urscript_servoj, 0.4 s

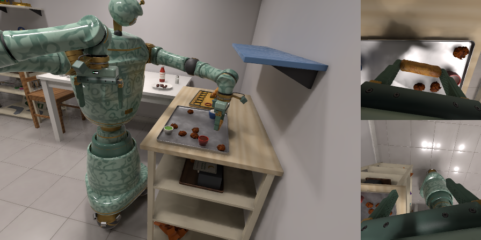R joints 133 78 -98 131 -116 128 -116, 363 -326 220, 0 0 -100, -82 -58 0, 110. L joints 96 5 -81 44 -137 112 7, 652 82 75, 0 1 -100, 9 -100 -1, 87. Torso joints 235. Base. Camera 852 -699 460, -42 80 -44, 86 50 8
servoj([2.3274, 1.3534, -1.7086, 2.2922, -2.0216, 2.2371, -2.0202]) # right
rq_move(0) # right
servoj([1.6759, 0.0867, -1.4093, 0.7757, -2.3973, 1.9527, 0.1286]) # left
rq_move(54) # left
set_torso([0.235])
set_base([0.000, 0.000, 0.0000])

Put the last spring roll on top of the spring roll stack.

servoj([1.6963, 0.4322, -1.3731, 1.1929, -2.4156, 2.0920, 0.1448]) # left
rq_move(63) # left
set_base([0.000, 0.000, -0.0001])
